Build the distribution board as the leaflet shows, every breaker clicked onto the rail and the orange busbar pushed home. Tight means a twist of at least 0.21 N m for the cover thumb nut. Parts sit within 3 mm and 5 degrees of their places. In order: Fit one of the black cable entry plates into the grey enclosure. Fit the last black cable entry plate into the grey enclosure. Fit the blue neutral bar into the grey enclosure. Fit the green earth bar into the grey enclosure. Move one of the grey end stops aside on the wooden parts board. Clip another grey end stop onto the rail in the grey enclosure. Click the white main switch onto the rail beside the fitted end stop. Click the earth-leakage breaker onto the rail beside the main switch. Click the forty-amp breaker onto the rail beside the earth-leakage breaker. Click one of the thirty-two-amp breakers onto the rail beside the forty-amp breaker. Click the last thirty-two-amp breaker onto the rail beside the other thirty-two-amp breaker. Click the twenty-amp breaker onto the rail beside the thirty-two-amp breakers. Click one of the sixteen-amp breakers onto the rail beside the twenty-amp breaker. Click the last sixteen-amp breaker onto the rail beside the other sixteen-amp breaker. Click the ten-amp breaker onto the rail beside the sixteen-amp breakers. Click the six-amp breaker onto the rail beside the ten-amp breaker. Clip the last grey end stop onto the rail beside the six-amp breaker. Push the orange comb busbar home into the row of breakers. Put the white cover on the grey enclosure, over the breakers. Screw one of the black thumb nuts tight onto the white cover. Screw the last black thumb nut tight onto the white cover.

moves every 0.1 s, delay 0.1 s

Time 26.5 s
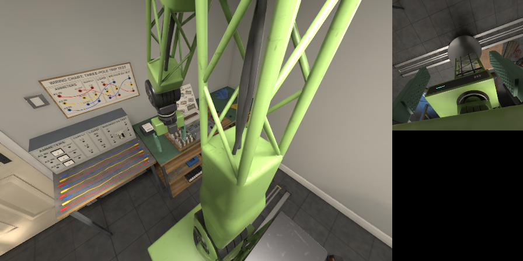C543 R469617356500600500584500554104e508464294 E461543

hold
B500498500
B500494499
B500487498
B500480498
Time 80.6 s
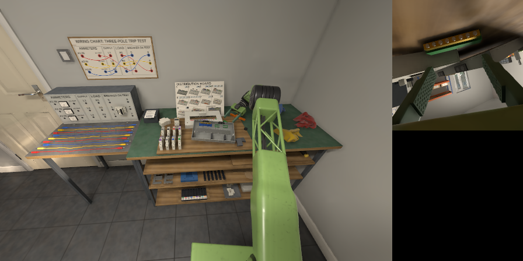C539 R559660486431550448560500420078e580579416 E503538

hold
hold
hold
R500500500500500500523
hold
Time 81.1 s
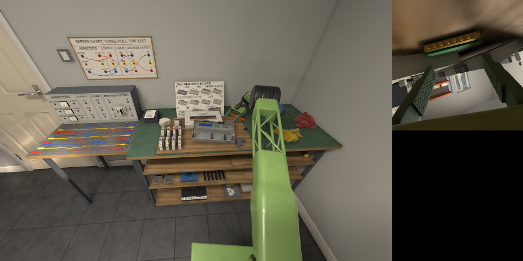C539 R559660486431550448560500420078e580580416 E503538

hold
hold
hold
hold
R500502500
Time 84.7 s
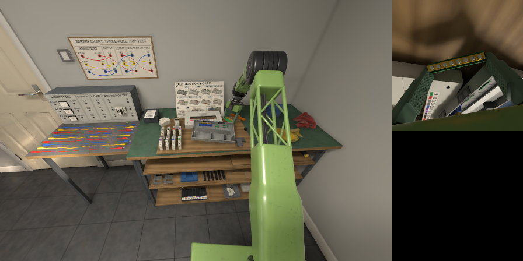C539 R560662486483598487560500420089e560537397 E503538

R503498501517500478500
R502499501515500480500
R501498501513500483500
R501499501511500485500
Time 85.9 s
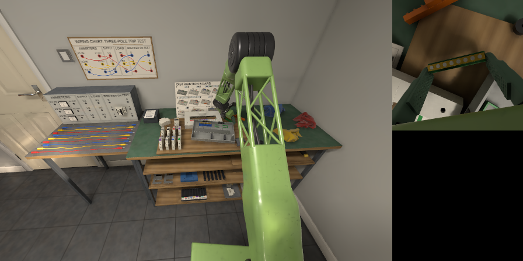C539 R563663487540586530563498422089e540525388 E503538

R498510499
hold
hold
R500500500500500500500
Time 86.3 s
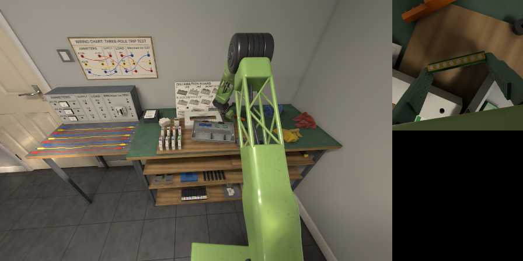C539 R563663487541586530563497422089e540525388 E503538

hold
hold
hold
R499501500
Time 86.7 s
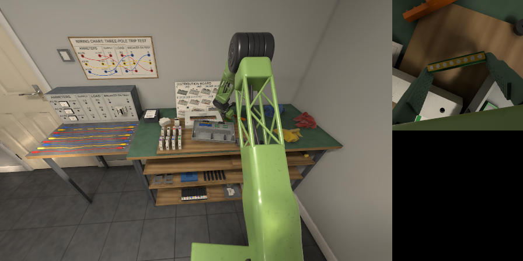C539 R563662487541586530563497423089e540524387 E503538

hold
hold
R500500500500500500500
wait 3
R500500500500500500510
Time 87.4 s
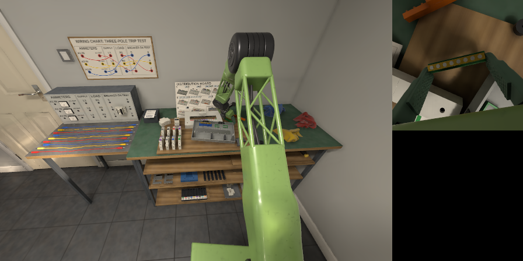C539 R563662487541586530564497423089e540525388 E503538

hold
hold
hold
hold
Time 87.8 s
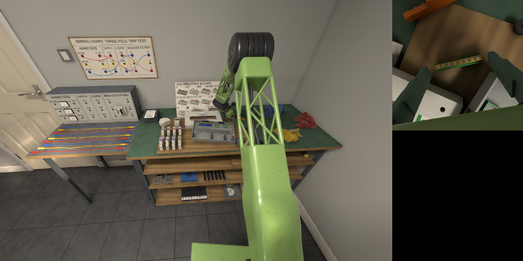C539 R563662487541586530564497423099e540524387 E503538

R501497500501501501500
R501492501501503501500
R500488501502508504500
R499490500503514509500
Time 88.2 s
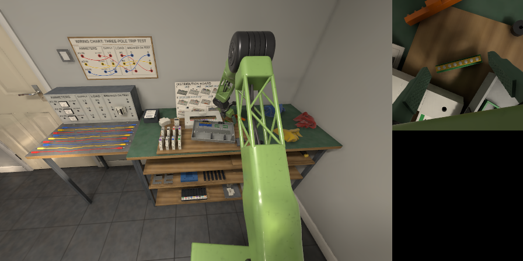C539 R563660487541587529561498421099e540524387 E503538

R501493500504520512500
R501495500504523514500
R499497501503525514500
R499498499503527514500
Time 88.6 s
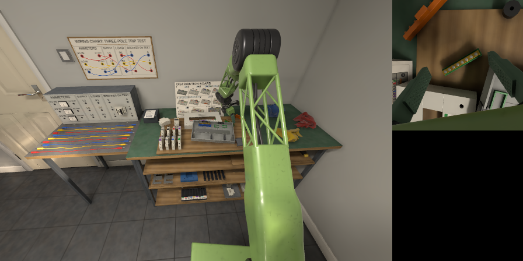C539 R563657487532592523533512406099e543522385 E503538

R499500500502528513500
R499500499502528513500
R498501501501528512500
R499502501500528511500
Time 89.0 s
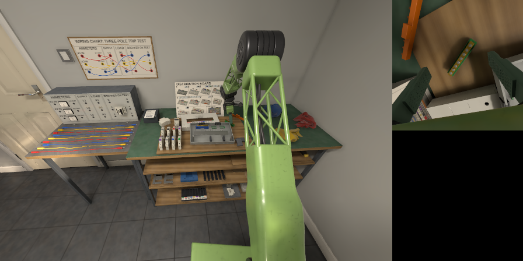C539 R563656487521597515489517402099e547523387 E503538

R499503501499528511500
R500502500499528511500
R501503500498528509500
R501505500497528508500
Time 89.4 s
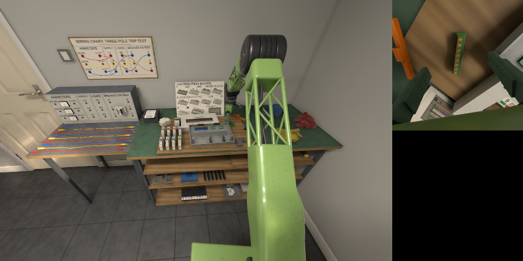C539 R563657487509599505443509418099e552527390 E503538

R500507500497524507500
R500507500497518506500
R500509501498512504500
R500511500
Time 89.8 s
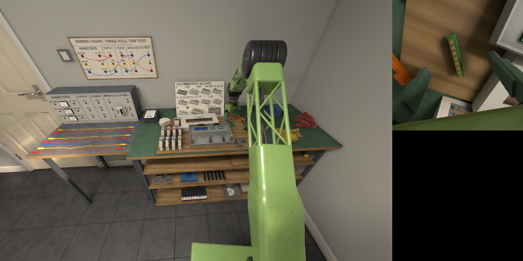C539 R563661487501600500422501438099e555531393 E503538

R500509499500502500500
R500505500
R501502500
R500501500
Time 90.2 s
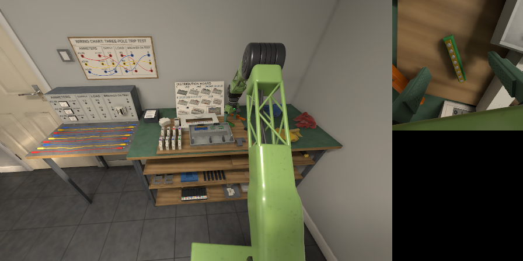C539 R563663487501600500420501439099e555532394 E503538

hold
R500500500
R501500500500500500460
R500500500500500500460
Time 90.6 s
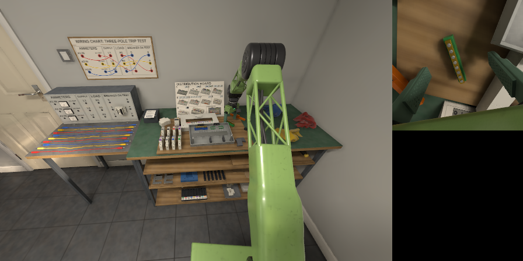C539 R563663487501600500420501439099e555532394 E503538

R500500500500500500460
R500500500500500500460
R500500500500500500460
hold
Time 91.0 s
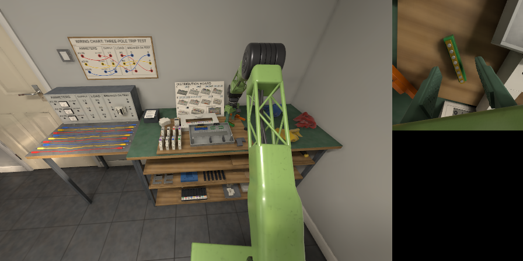C539 R563663487501600500420501439049e556532394 E503538

hold
hold
hold
R501505500500498500500
R502513501500496501500
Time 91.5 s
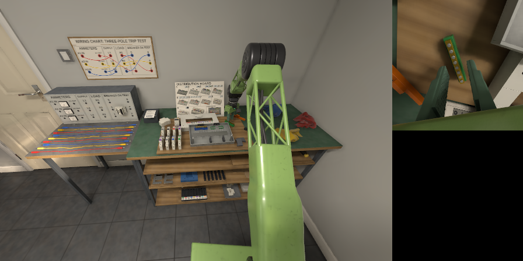C539 R563664487501600500421501438030e556533394 E503538

R502519502500497501500
R501520501
R500516500
R500511500
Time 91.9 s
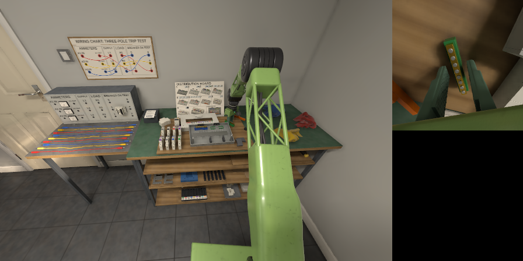C539 R564671487500600500423500436031e556536396 E503538

R500504500
R500501500
hold
hold
R500500500500500500470
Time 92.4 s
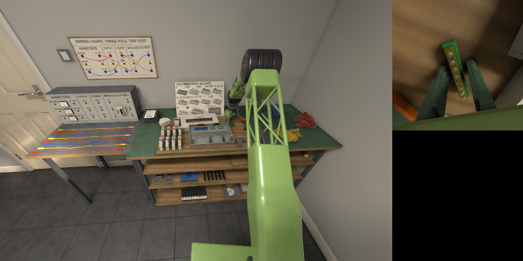C539 R564673487500600500423500436030e556538398 E503538

hold
hold
hold
hold
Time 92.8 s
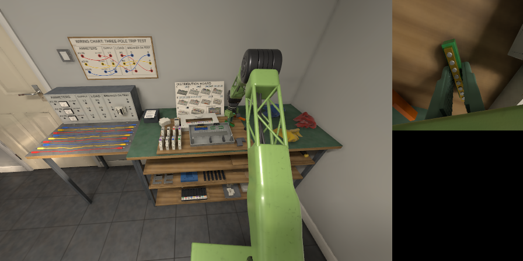C539 R564673487500600500423500436015e556538398 E503538

hold
R500497500
R500490500
R498481498500498500500
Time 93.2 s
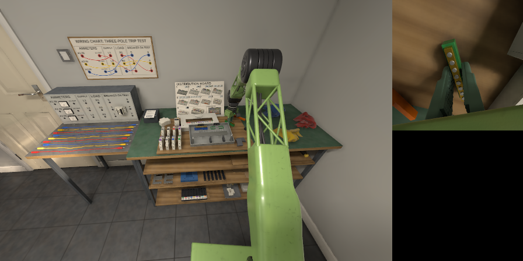C539 R564672487500600500423500436015e556537397 E503538

R491473492500493500500
R483470485499487500500
R474474477499481499500
R467482470500476500500
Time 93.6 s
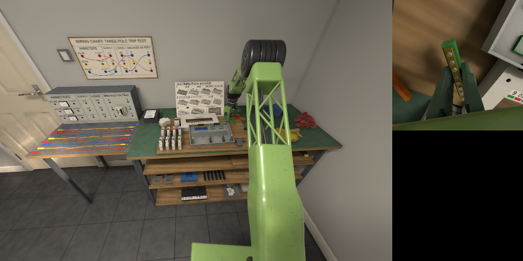C539 R559661483500600500433500426015e554530392 E503538

R463490467500473500500
R463496466499472500500
R461503465498473500500
R463506466499473501500
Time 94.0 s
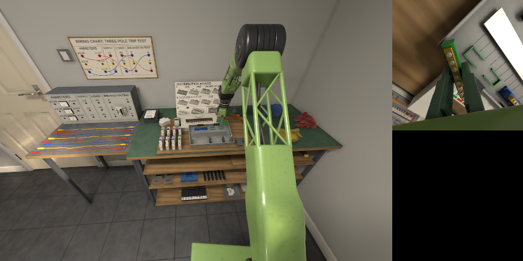C539 R541658467501600500472500404015e542517381 E503538

R466511469499475501500
R471516473499478500500
R479518481500485500500
R488516488500491500500
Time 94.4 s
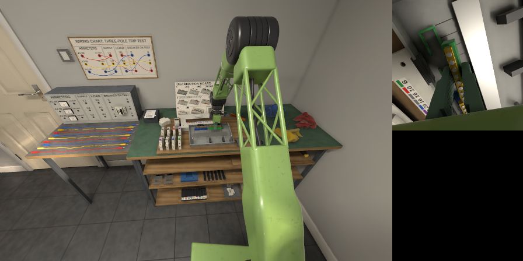C539 R528664456501600500504500400015e535515378 E503538

R495514495
R498510498
R499510500
hold
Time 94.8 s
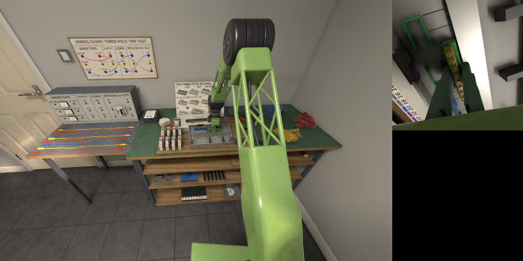C539 R527666454500600499507499400015e534516379 E503538

R499511501
hold
hold
hold
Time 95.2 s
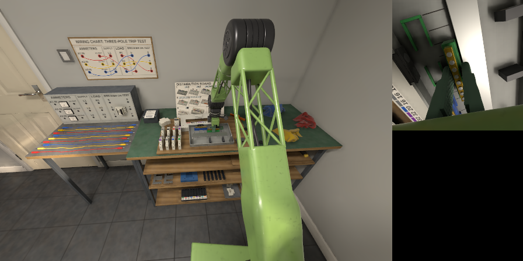C539 R527666454500600499508499400015e534516379 E503538

hold
hold
hold
hold
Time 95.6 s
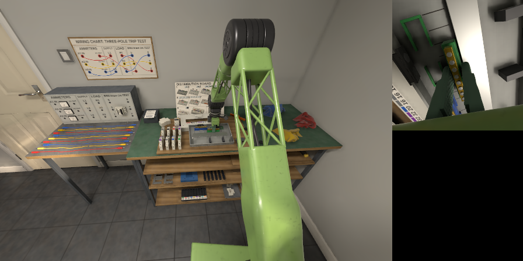C539 R527666454500600499508499400015e534516379 E503538

hold
hold
hold
hold
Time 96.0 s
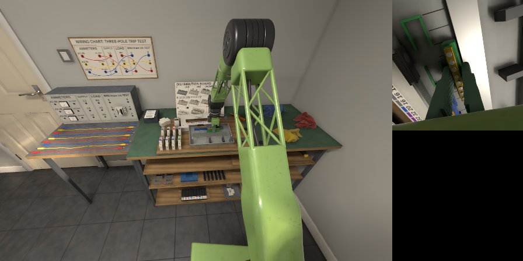C539 R527666454501600499508499400015e534516379 E503538

R499502501
R500493501
R502481503501500500500
R508472505
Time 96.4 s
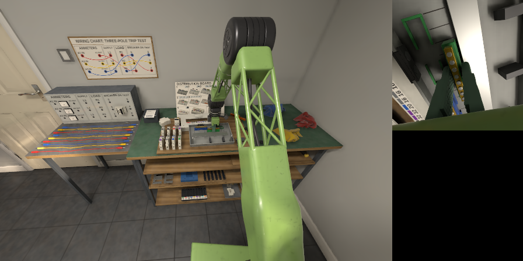C539 R527662454501600500508500400015e534514377 E503538

R521472512
R534476519
R542482523
R545488524
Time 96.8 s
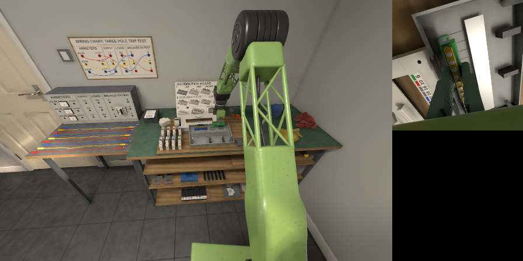C539 R540652462500600499508499400015e542512375 E503538

R546494525
R547499526
R546507525
R543516524
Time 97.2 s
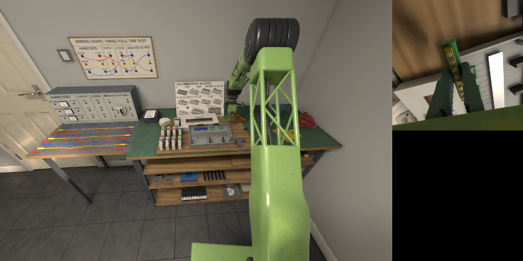C539 R558651471500600499508499400015e551516379 E503538

R535527520
R527536514
R515535508
R506529503
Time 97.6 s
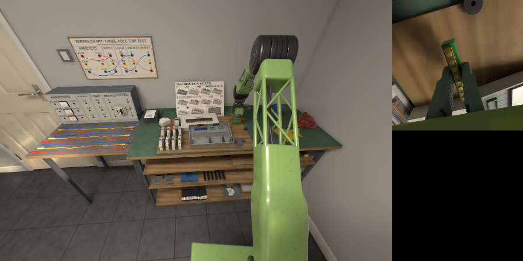C539 R572663478500600499508499400015e560526388 E503538

R501520500
R500514500
R500508500
R500504500
